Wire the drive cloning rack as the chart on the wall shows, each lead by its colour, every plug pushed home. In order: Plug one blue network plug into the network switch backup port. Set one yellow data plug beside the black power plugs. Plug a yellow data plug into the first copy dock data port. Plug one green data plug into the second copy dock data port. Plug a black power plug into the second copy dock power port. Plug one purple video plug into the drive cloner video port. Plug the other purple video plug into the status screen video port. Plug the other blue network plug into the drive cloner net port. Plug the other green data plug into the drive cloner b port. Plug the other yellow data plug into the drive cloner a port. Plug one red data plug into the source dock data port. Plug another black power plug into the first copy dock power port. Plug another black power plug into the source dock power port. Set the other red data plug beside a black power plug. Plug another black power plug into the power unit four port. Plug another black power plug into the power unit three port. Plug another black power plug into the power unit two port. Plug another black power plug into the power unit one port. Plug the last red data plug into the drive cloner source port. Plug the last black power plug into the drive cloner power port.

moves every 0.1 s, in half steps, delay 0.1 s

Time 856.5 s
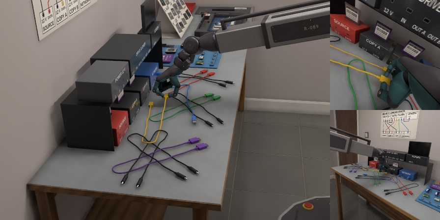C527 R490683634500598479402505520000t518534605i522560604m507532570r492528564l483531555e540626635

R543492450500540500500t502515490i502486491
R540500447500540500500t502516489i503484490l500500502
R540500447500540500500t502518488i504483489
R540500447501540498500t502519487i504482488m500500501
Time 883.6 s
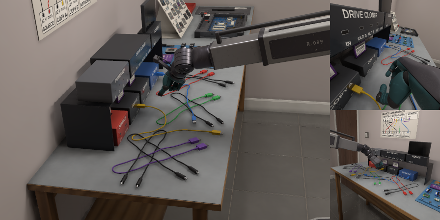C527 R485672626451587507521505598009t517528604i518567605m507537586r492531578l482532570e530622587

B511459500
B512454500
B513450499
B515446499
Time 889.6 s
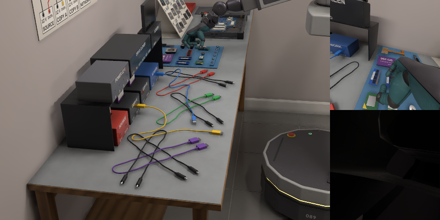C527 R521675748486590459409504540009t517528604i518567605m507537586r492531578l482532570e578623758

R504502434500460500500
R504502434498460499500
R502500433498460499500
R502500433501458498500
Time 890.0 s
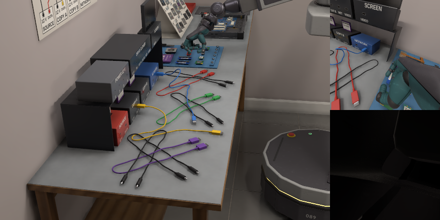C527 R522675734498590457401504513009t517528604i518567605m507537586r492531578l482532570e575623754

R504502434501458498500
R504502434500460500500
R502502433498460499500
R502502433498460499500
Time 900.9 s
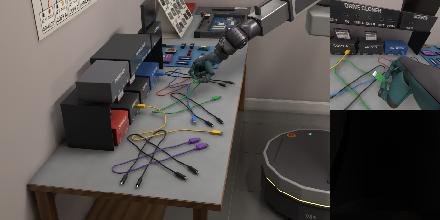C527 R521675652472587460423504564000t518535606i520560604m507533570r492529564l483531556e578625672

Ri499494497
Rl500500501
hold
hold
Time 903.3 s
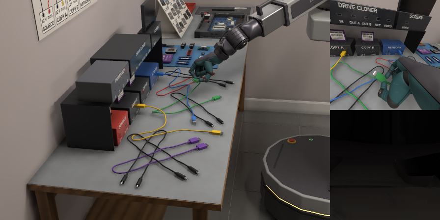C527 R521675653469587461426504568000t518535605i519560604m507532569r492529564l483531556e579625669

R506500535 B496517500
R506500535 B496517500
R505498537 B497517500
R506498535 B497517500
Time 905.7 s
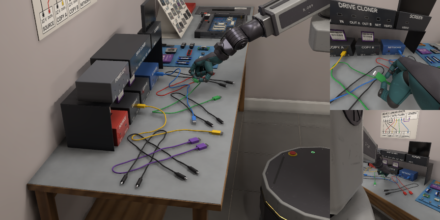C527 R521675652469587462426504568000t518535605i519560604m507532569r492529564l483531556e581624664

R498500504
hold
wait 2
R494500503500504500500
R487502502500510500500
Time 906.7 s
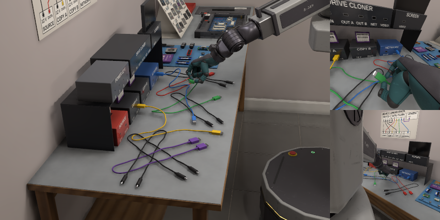C527 R516676653465587466436504577000t518535605i519560604m507532569r492529564l483531556e577625661

R456512506498538499500
R455512503500538500500t500512491i501493497m500500501
R453510502500538500500t501514490i502491496
R452510504500538500500t501516488i502489494
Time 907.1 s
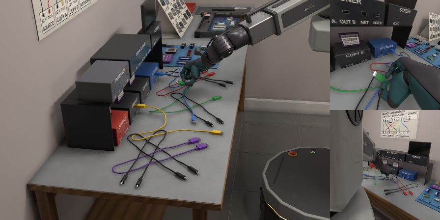C527 R507678654457587476459505591000t517535605i519561604m507532570r492529564l483531556e566627653

R452510506498540499500t502518487i503487493
R452512504498540499500t502519486i503485491
R452512504498538499500t502521484i502483490
R454512505500538500500t503521484i498484490
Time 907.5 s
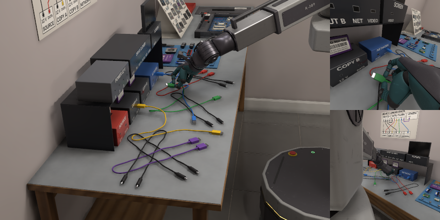C527 R497681655452587488487506599000t516536605i522561604m507532570r492529564l483531556e551629645

R454512505500538500500
R455510503500536500500i502483489
R454510505497530501500
R455510508499524502500
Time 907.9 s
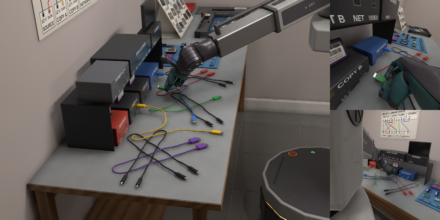C527 R487683656450587501513507599000t516536605i520561604m507532570r492529564l483531556e535632638

R459510509500514500500t504519486i502485491m500500499
R466508509t503515489i501489494l501500500
R481504506t502511492i500493497
R492500502
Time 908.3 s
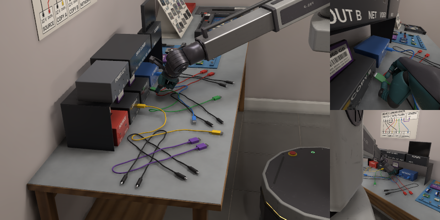C527 R479685657451587505522507597000t517536605i519561604m507532569r492529564l483531556e524634636

R499498502t502511492
hold
hold
hold
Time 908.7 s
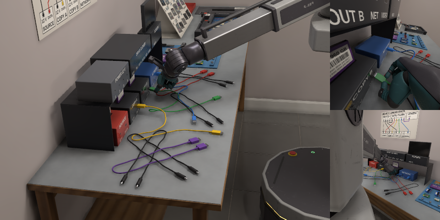C527 R479685657450587505522507597000t517536605i518561604m507532569r492529564l483531556e523634637

hold
R500498500495498497500
R500496500491494495500
R500494500490492493500
R501494498490492493500
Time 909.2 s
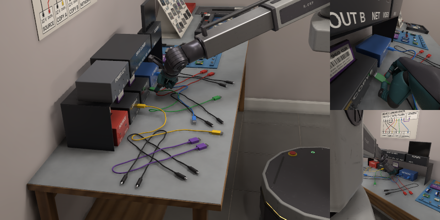C527 R479685657452588500519510598000t517535605i518561604m507532569r492529564l483531556e523633638

R501494498490492493500
R500494500490492493500
R500494500490492493500
R500496500489492494500
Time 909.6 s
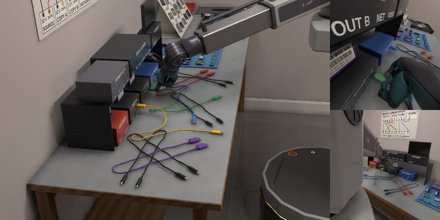C527 R479684656458590492514516598000t517535604i518561604m507532569r492529564l483531556e523630641

R497498501493494496500
R492498502
R489498503
R490500506
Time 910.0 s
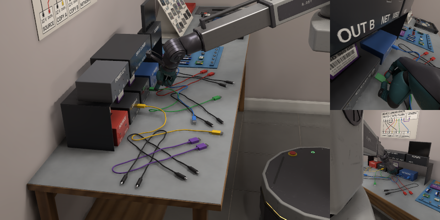C527 R479683655460591487511519597000t517535604i518561604m507532569r492529564l483531556e522628643

R493500505i502491496l501500501
Rt502513491i502489494
Rt502515490i503488493
Rt502517488i503486492
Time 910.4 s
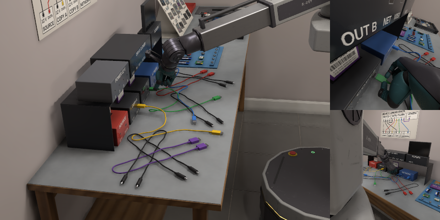C527 R478683655460591487512519597000t517535604i519561604m507532569r492529564l483531556e521628643

Rt502519487i503485491
Rt503521485i502483489
Rt503517489i503487493
Rt503517488i503486492l500500501
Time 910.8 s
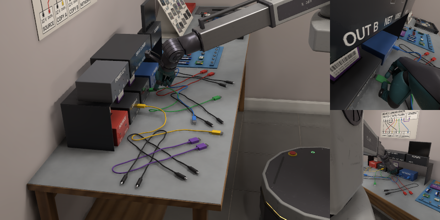C527 R478683656460591487512519597000t516536604i519561604m507532569r492529564l483531556e521628643

Rt504518487i502485491
Rt504519486i499483488
Rt504514491i503485490
Rt502509495i503488492l501500500
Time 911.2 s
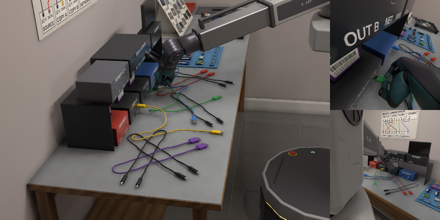C527 R477683656460591487512519597000t517538602i518563606m507532569r492529564l483531556e520628643

Rt501507497i502489493
R506500501
R514500499t501507497l501500501
R514500499
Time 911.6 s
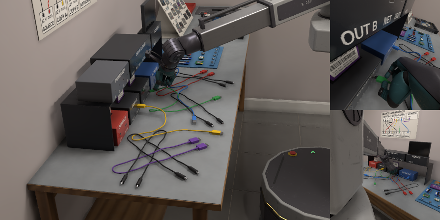C527 R478683656460591487511519597000t518537603i518562606m507532569r492529563l483531556e521628643

hold
hold
hold
hold
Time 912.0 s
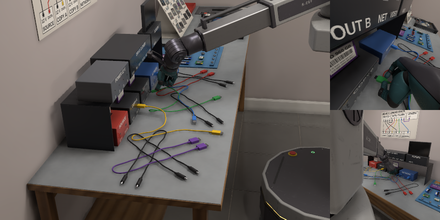C527 R480683655460591487512519597000t518537604i518562605m507532569r492529564l483531556e523628643

hold
hold
R499498502504502505500
R499498502510502507500
R497500501513500509500
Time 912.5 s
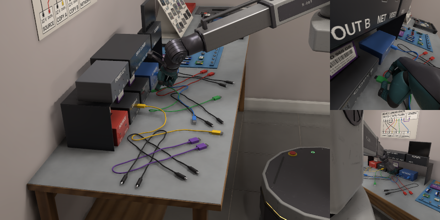C527 R480683655459590488512518598000t518536604i518562605m507532569r492529564l483531556e523628642

R497500501512500511500
R499500502512502511500
R499498502512502511500
R500500500512502511500
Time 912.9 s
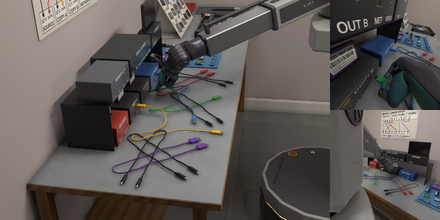C527 R479683655452588496511510599000t518536604i518562605m507532569r492529564l483531556e526631639

R500500500512502511500
R499500502512502511500
R497500501512502511500t500507496i502490493
R497500501512502511500
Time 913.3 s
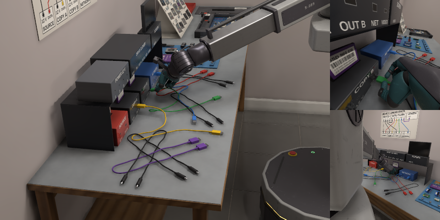C527 R479683656445583506512501599000t518536604i518562605m507532569r492529564l483531556e528635635

R497500501510502510500
R496500503508500506500t501510495i502491496
R492500502
R489498503
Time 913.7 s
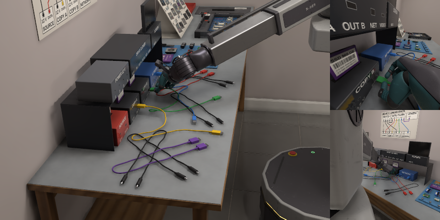C527 R478683656440579512513495599000t517535604i519561604m507532569r492529564l483531556e529639633

R488498505
Rt501511494i501490494
Rt502513493i502488493m500500501
Rt502515491i502486491
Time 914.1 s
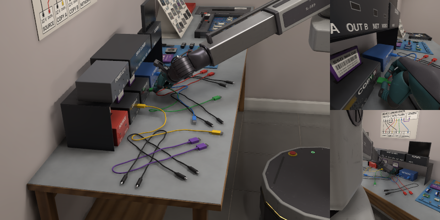C527 R477682656440579512513495599000t517536604i518561604m507532569r492529564l483531556e528639633

Rt503517490i503485490
Rt503519488i501483488
Rt504520486i499483487
Rt504517489i501485490m500500499
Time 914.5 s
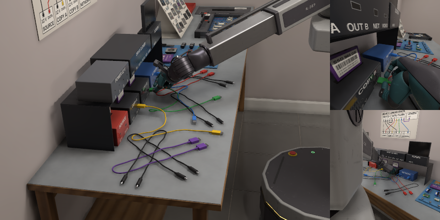C527 R476683656440579512513495599000t516536605i520561604m507532570r492529564l483531556e528639633

Rt503512492i501489493r500500498l500500499
Rt503511493i501491495l501500500
Rr500500499
Rl501500501
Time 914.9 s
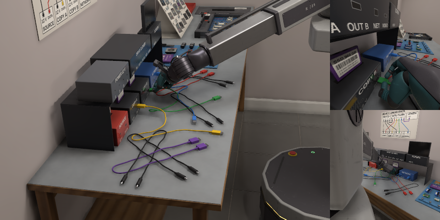C527 R476683656440579512513495599000t517536605i518561604m507532569r492529563l483531555e528639633

hold
R504500502
R512500499
R514500499
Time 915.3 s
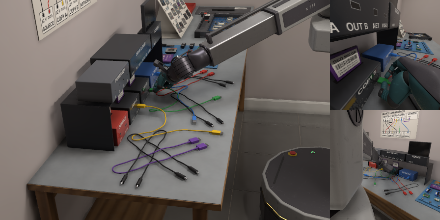C527 R477683656440579512513495599000t517536605i519561605m507532569r493529563l483531556e528639633

hold
hold
hold
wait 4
R510498499499500502500
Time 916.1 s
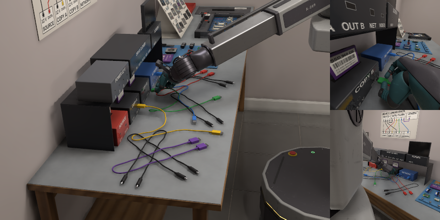C527 R479683656440579512513495599000t517536605i519561605m507532569r493529563l483531556e530639632

R517498493
R518506483493496505500
R513518471489494508500
R508530468488494509500
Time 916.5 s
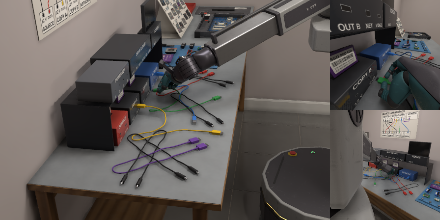C527 R481683653438578509512497599000t517536605i519561605m507532569r493529563l483531556e533639632

R504536471491494509500
R502534483494496506500
R500524496
R499514502t501512493i502490494m500500501l500500501
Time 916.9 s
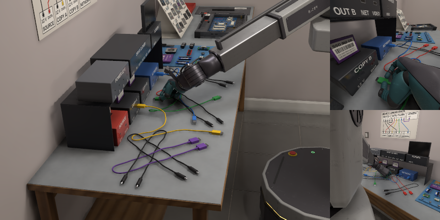C527 R482689647434575502508504600000t517536605i519561605m507532569r493529563l483531556e537644629

Rt501514492i502488493
Rt501516490i502486491
Rt501518489i503484490
R498510504t502518488i503484489r499500500
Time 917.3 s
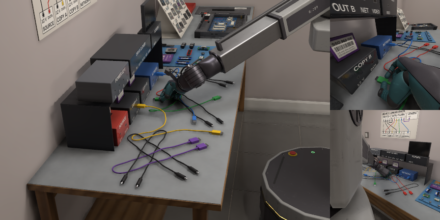C527 R483690647434575502508504600000t518536605i518561604m507532570r493529563l483531555e537645629

R498508504499500502500t501512492i498489492m500501504r499500503l500501504
Rt500502498i498498497m500502509r499501506l500501511
Rt500493499i499506500m500502513r499502512l499501510
Rt499492499i499507501m499503512r499502511l499501509
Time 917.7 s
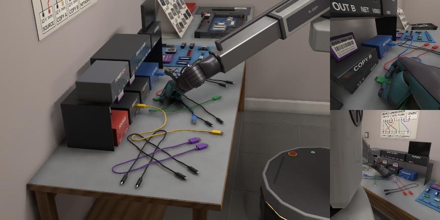C527 R482690647434575502508504600000t518536604i518561604m507533574r492529566l484530557e537645629

Rt500491501i499507502r499502508l498501508
Rt500496501i499505502r500503507l498503511
Ri500501501m500501502r500503506l497503512
R500506509i500499500l496505511
